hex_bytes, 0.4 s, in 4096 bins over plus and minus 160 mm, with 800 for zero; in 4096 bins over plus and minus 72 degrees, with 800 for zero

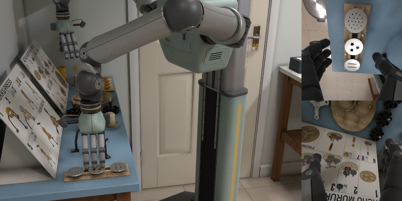R -380 370 1554, 0 100 0, 50 0 -87, 126, tips 0 -75 145, 23 74 147, 0 74 147, -23 74 147. L -178 547 948, 0 100 -2, -17 2 99, 87, tips 0 54 145, 23 -52 147, 0 -52 147, -23 -52 147. Base. Camera 620, 0 36 93, 100 1 0

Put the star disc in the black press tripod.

8008008008008008000008008008008008008008008008008008008007EC7FA81D8008008005548007C480E800820801800820801800820801800800800
